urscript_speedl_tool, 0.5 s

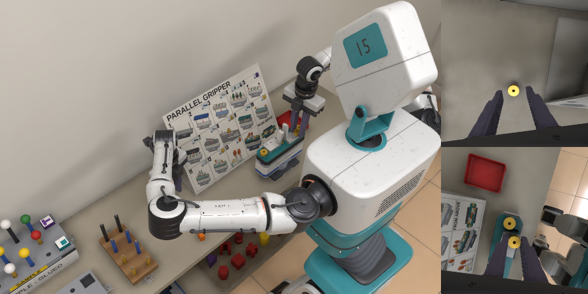R 258 1066 1045, -1 100 0, 73 1 -68, 23. L -161 1171 857, 0 100 1, 55 -1 83, 46. Base. Camera 2070, 0 74 67, 100 0 0

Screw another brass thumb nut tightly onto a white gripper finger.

speedl(in_tool([0.000, -0.001, 0.002, -0.01, 0.00, -0.03]), a=5) # right
rq_move(179) # right
speedl(in_tool([0.000, 0.000, 0.000, 0.00, 0.00, 0.00]), a=5) # left
rq_move(163) # left
set_base([0.000, 0.000, 0.000])
